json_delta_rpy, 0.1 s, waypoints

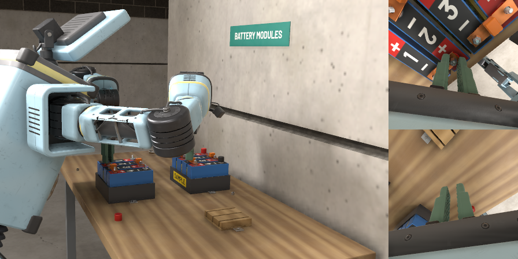R 370 -385 197, 0 0 -100, -74 -68 0, 13. L 318 -17 120, 0 1 -100, -97 -22 -1, 14. Base. Camera -468 -1329 495, 66 73 -17, 74 -67 3

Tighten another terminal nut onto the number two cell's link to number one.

{"right": {"position": {"x": -0.4, "y": -0.2, "z": 0.1}, "rotation": {"roll": 0.6, "pitch": 0.0, "yaw": -0.1}}, "left": {"position": {"x": 0.2, "y": 0.6, "z": 0.2}, "rotation": {"roll": -0.1, "pitch": -0.1, "yaw": 0.4}}, "base": {"forward": 0.1, "left": 0.3, "turn_left": 0.0}}
